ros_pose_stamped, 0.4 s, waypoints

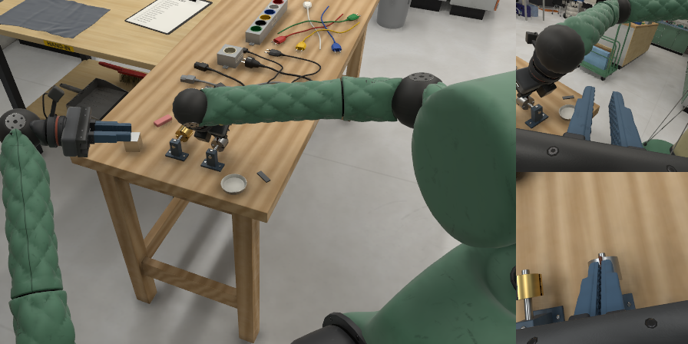R 932 15 80, 41 -41 -82, -71 -71 -1, 2. L 806 258 261, -26 -96 -14, -97 26 0, 18. Camera -65 320 951, 66 -28 -70, -39 -92 0
right_pose: {position: {x: 0.9322, y: 0.0149, z: 0.0802}, orientation: {x: 0.880, y: -0.366, z: 0.281, w: 0.113}}
right_gripper: {position: 0.0018}
left_pose: {position: {x: 0.8063, y: 0.2583, z: 0.2615}, orientation: {x: 0.459, y: -0.601, z: 0.399, w: 0.519}}
left_gripper: {position: 0.0180}

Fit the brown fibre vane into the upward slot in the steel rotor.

right_pose: {position: {x: 0.9321, y: 0.0147, z: 0.0785}, orientation: {x: 0.880, y: -0.366, z: 0.280, w: 0.115}}
right_gripper: {position: 0.0002}
left_pose: {position: {x: 0.8061, y: 0.2580, z: 0.2616}, orientation: {x: 0.459, y: -0.601, z: 0.399, w: 0.519}}
